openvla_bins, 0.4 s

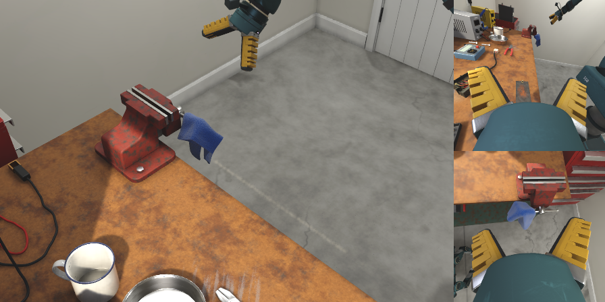R -5 -218 1174, -59 76 27, -68 -65 34, 87. L 457 345 599, -67 -41 62, 74 -50 46, 87. Camera 1756, -1 -73 -68

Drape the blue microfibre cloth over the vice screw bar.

done
